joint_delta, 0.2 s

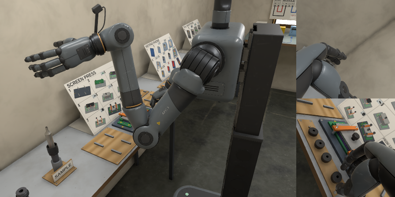R joints -29 36 -33 136 1 -55 19, 343 -154 850, 0 0 -100, 92 40 0, 29, tips 17 24 123, 26 69 125, 6 70 125, -13 40 66. L joints 25 19 14 140 -23 -98 108, 483 431 1347, 98 6 -17, 9 -98 16, 96, tips 17 13 122, 29 -106 123, 6 -107 125, -18 -107 121. Torso joints 731. Base. Camera -34 920 1545, 34 -81 -48, -93 -37 -3

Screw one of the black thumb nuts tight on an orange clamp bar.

R497467484461457518518501t500500500i500500500m500500500r500500500 L500500499501499499500500 B500500500
